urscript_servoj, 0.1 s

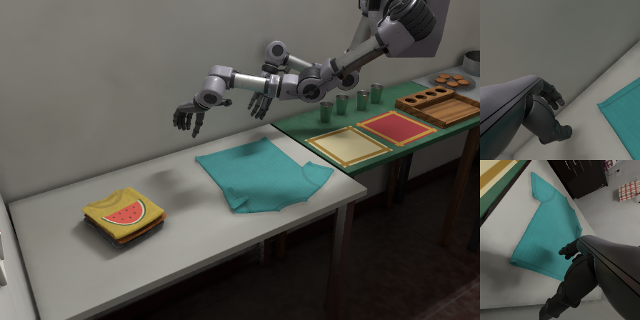R joints 9 -2 104 -154 93 75, 479 -92 962, 49 -15 -86, -14 96 -25, 96, tips 15 -12 123, 26 105 124, 5 106 125, -16 106 122, -40 102 103. L joints 45 -9 52 18 -61 -57, 717 109 961, 24 7 -97, -59 81 -9, 40, tips 15 -19 124, 23 -75 125, 5 -75 125, -13 -75 121, -34 -75 110. Torso joints 552. Base. Camera 457 1524 1703, 5 -85 -52, -100 -5 -2
servoj([0.1649, -0.0265, 1.8125, -2.6897, 1.6182, 1.3139]) # right
rq_move(0) # right
set_thumb([0.015, -0.012, 0.123]) # right
set_index([0.026, 0.105, 0.124]) # right
set_middle([0.005, 0.106, 0.125]) # right
set_ring([-0.016, 0.106, 0.122]) # right
set_little([-0.040, 0.102, 0.103]) # right
servoj([0.7916, -0.1635, 0.9109, 0.3183, -1.0655, -0.9992]) # left
rq_move(148) # left
set_thumb([0.015, -0.019, 0.124]) # left
set_index([0.023, -0.075, 0.125]) # left
set_middle([0.005, -0.075, 0.125]) # left
set_ring([-0.013, -0.075, 0.121]) # left
set_little([-0.034, -0.075, 0.110]) # left
set_torso([0.552])
set_base([0.000, 0.000, 0.0000])

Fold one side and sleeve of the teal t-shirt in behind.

servoj([0.1666, -0.0259, 1.8111, -2.6881, 1.6186, 1.3146]) # right
set_index([0.026, 0.105, 0.125]) # right
set_ring([-0.017, 0.106, 0.122]) # right
set_little([-0.040, 0.101, 0.103]) # right
servoj([0.7944, -0.1630, 0.9069, 0.3192, -1.0650, -0.9994]) # left
set_little([-0.034, -0.075, 0.109]) # left
set_base([0.016, -0.007, 0.1025])
